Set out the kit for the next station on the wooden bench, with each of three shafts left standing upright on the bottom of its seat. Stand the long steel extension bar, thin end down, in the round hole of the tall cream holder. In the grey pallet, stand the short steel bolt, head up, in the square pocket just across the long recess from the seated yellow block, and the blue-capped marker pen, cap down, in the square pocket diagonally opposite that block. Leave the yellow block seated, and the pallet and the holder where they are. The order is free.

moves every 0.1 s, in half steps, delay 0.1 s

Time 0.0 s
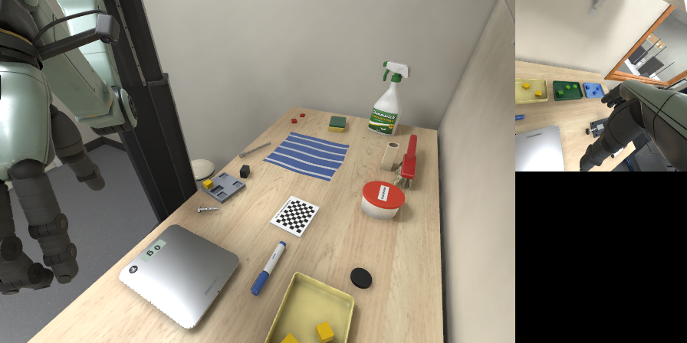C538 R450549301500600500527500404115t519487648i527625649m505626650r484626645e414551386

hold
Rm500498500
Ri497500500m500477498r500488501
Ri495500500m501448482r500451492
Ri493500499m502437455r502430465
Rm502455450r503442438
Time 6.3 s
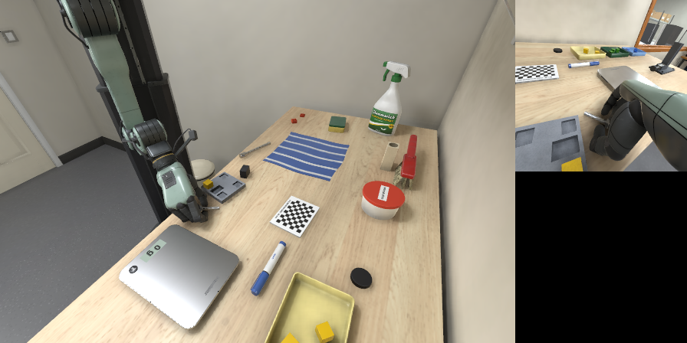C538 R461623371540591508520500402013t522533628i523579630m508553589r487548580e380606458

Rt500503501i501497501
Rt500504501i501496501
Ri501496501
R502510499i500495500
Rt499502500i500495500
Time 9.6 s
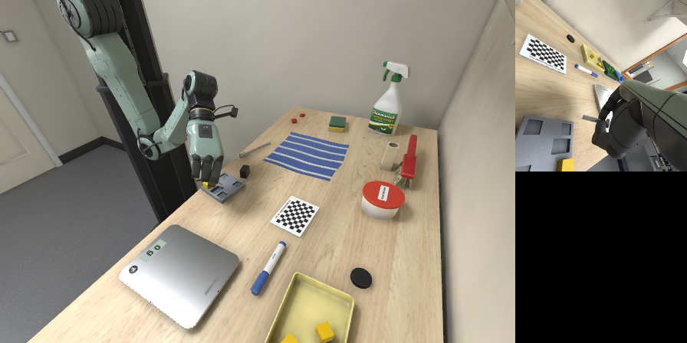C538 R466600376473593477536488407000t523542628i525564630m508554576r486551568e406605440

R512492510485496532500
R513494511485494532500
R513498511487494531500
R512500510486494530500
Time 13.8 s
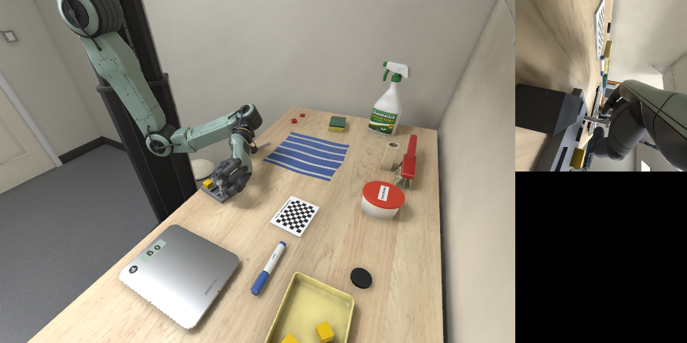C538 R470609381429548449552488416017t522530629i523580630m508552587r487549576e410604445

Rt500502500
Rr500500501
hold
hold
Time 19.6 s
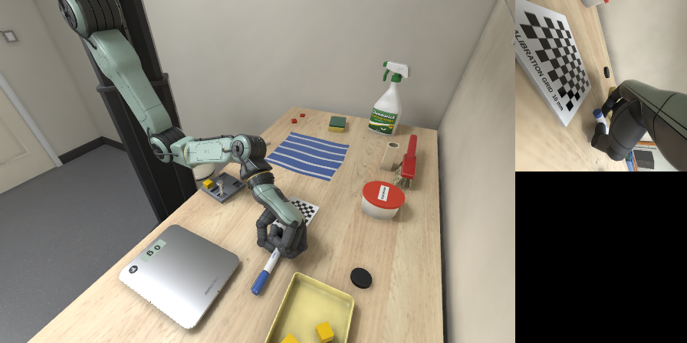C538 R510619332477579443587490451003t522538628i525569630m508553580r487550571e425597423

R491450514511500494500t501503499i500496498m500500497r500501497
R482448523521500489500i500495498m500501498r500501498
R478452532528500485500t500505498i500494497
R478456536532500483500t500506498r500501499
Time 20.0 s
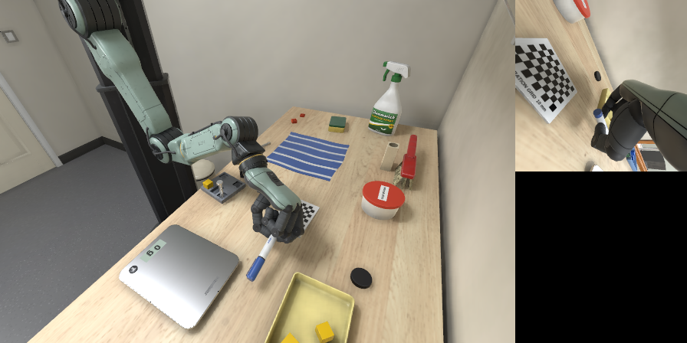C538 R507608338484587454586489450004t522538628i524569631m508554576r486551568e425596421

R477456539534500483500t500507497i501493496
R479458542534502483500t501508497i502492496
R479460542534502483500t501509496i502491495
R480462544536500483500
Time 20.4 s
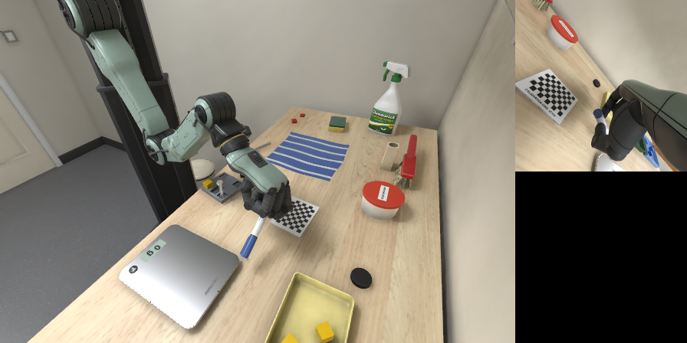C538 R503601347495596474585490447004t522538628i525569631m508554576r486552567e423596419

R480464544536500483500t501510496i501490495
R480468544534500483500
R480472544534500483500
R479474547535500484500
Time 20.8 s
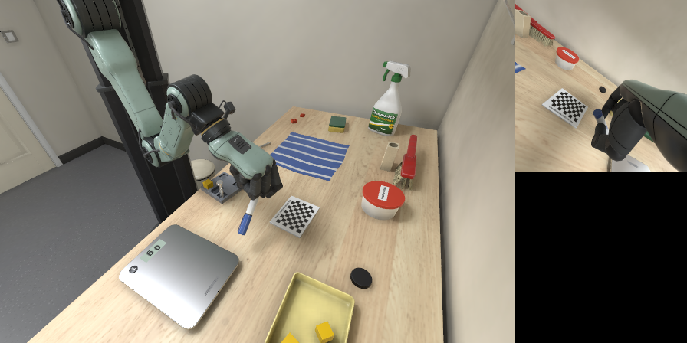C538 R499594358509600498583492445004t522538628i524569631m508554576r486552567e421596416

R477478548536500483500
R477482548536500482500
R476484549534500483500
R475488551534500483500
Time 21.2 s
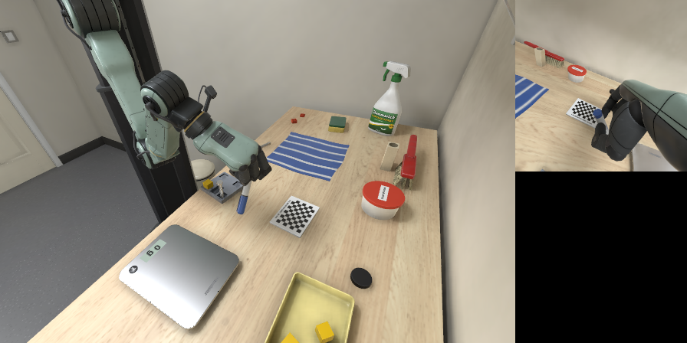C538 R495589369522595523582494444004t522538628i524569631m508554576r486552567e416598415

R475490551536500482500
R473492552536500483500
R471496553535500484500
R471498553534500483500
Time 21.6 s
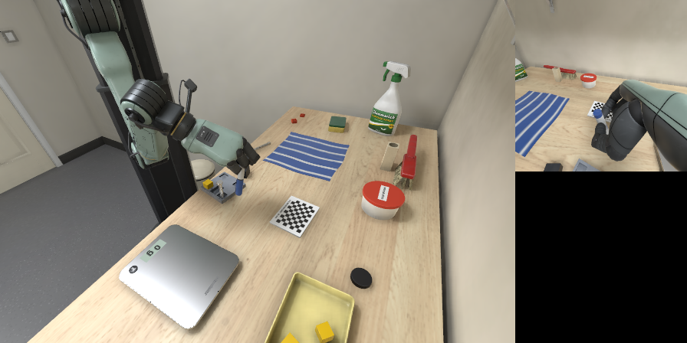C538 R490586382534583545582498443004t522538628i524569631m508554576r486552567e409601419

R470500551534500483500
R470508547532498483500
R475516540527498486500
R486528525516500492500
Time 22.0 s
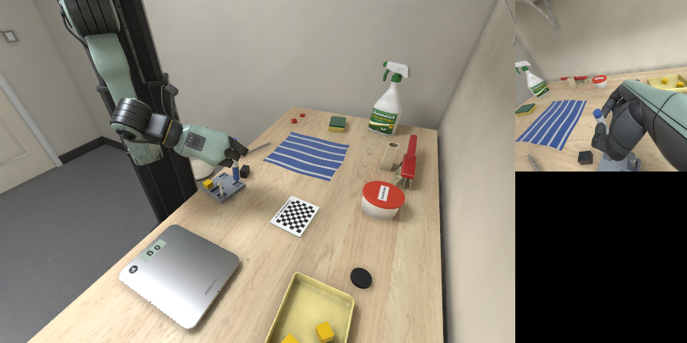C538 R484586393543565562582501443004t522538628i524569631m508554576r486552567e399604429

R496534509t501507497i502492496
R500522500t500505499i501495498
hold
R500502500
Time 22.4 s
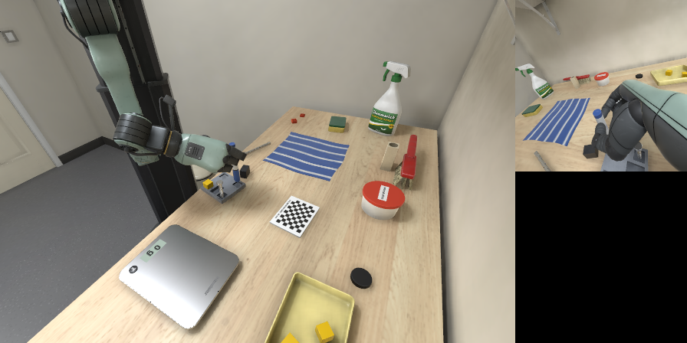C538 R483591395545561565582501442004t521538629i525569631m508554576r486552567e395606436

hold
hold
hold
R500502500
R500506500
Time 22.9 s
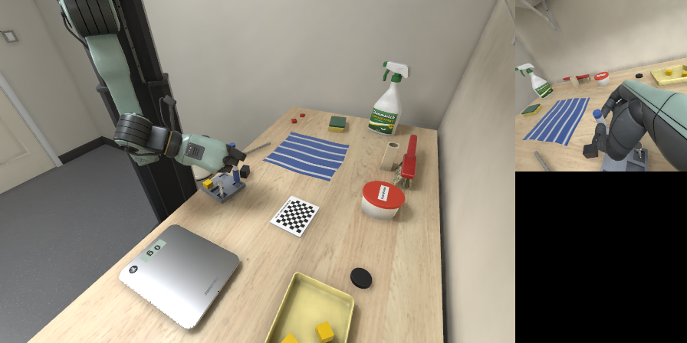C538 R483591395545561565582501442004t521538629i524569631m508554576r486552567e395606436

R500510500498500501500
R500510500
R502510499
R502512499
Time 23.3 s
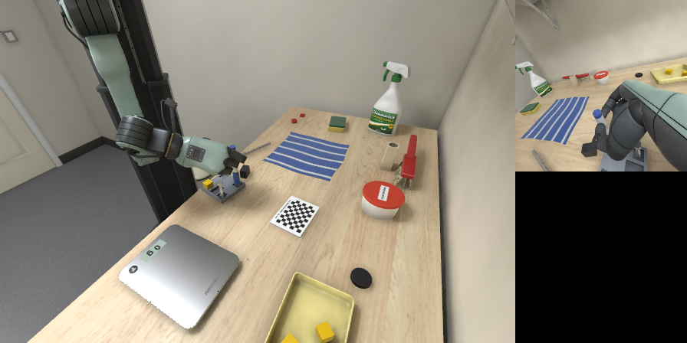C538 R483593395544562565582501443004t521538629i524569631m508554576r486552567e395606437

R500512500
hold
Rt501505498i501494497
R500502500t501506497i501493496
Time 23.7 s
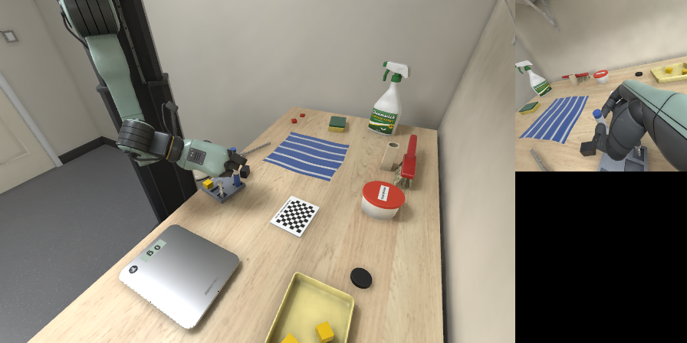C538 R483595395545562565582501443004t521538629i524569631m508554576r486552567e394606437

Rt501507497i501492496
Ri501493496
Rt500503499i500497499
R500500500t500500501i500500501
Rt500499500i500501500
R500500500t500499500
Rt500499499i500501499
Rt500497500i500503500
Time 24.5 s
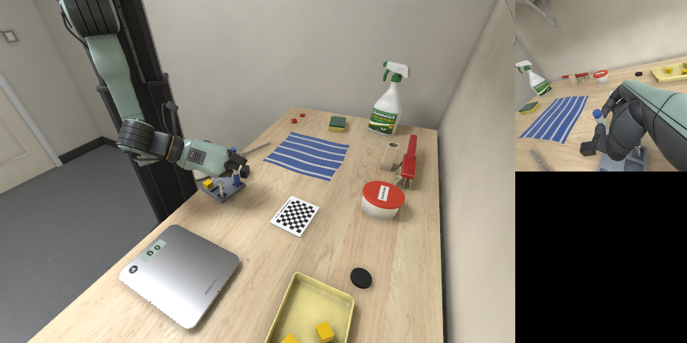C538 R483595395544562565582501443006t521537629i524570631m508554576r486552567e394606437

Rt500494500i499508500m500499503r500499502
Rt501491502i499511500m500499507r500497507
Rt501493500i499510499m500500507r500497508
Rt501497499m500500507r500498508
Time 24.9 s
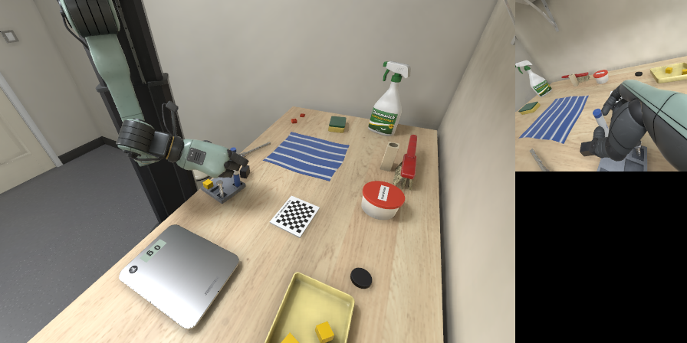C538 R483595395544562565582501442018t522529630i523580631m508553581r487549572e394606437

Rt500501499m500500506r500500505
Rt500502500m500499505r500500503
Rr500500502
R499486498m500500502
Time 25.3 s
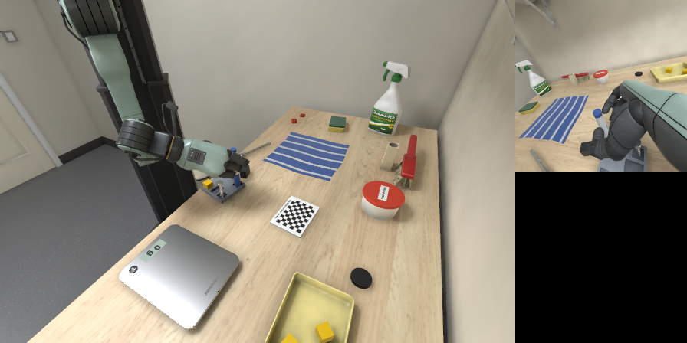C538 R483595395544562565582501442020t522529629i523584630m508552588r487548579e394606437

R495470496
R493452490
R492436488
R494418485
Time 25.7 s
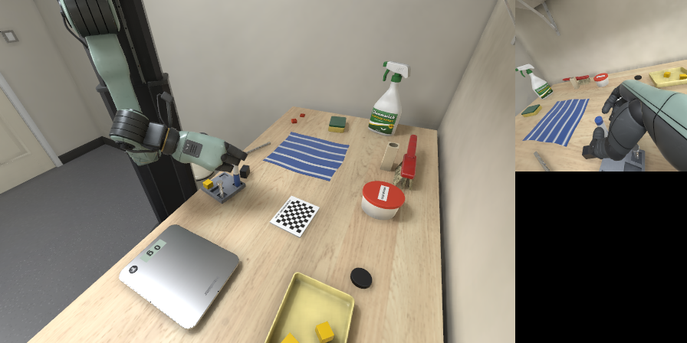C538 R482587394545562565582501442020t522529629i523584630m508553590r487548579e396606434

R497406486502500504500
R524424503502504512500
R557454527499508521500
R572494548497510524500
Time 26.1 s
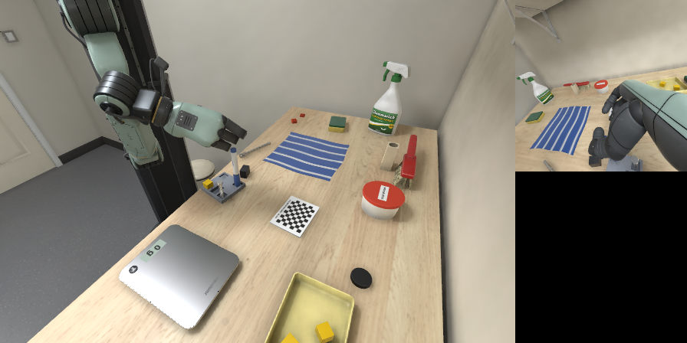C538 R485570393542564564580507440020t522529629i523584630m508553590r487548579e404602420

R569528559497510524500
R559548566494510523500
R549554569491510522500
R538554570488510520500
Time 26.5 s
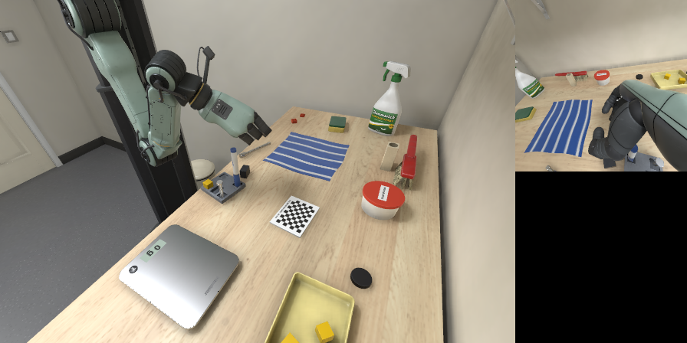C538 R500578408533575558572520433020t522529629i523584630m508553590r487548579e416601425

R530552570485510519500
R523548571484512517500
R516542570481510516500
R509538570480510513500
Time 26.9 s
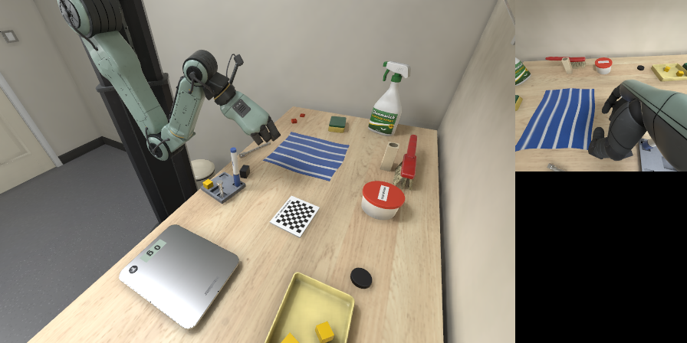C538 R505588421527584547564521426020t522529629i523584630m508553590r487548579e416602434

R504532568479510511500
R495526568478508509500
R489522566476508506500
R478526561475508504500
